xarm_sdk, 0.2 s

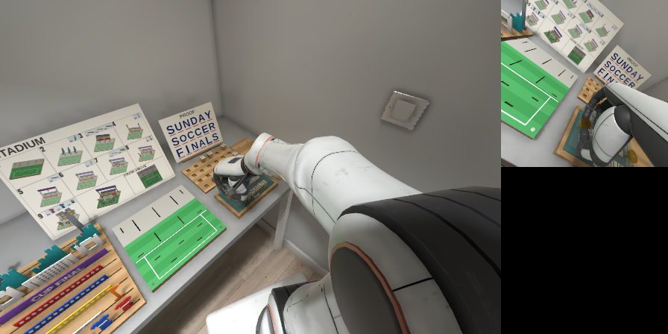R 474 8 41, 0 0 -100, 92 40 0, 9, tips 20 45 155, 28 87 157, 9 63 98, -14 59 88, -31 58 80. Camera 16 125 637, 66 -27 -70, -38 -92 0
arm.set_servo_cartesian([473.8, 7.9, 40.9, -179.8, 0.0, 113.4])
arm.set_gripper_position(56)
arm.move_thumb(19.8, 44.5, 155.4)
arm.move_index(28.2, 86.6, 156.7)
arm.move_middle(8.8, 63.1, 98.3)
arm.move_ring(-13.8, 59.0, 87.7)
arm.move_little(-30.8, 57.9, 79.7)

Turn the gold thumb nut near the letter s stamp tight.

arm.set_servo_cartesian([473.5, 7.7, 40.9, -179.7, 0.0, 113.4])
arm.set_gripper_position(0)
arm.move_thumb(24.8, 44.5, 155.4)
arm.move_index(25.2, 86.6, 156.7)
arm.move_middle(8.8, 63.1, 97.8)
arm.move_ring(-13.9, 58.8, 87.0)
arm.move_little(-30.4, 57.9, 79.8)
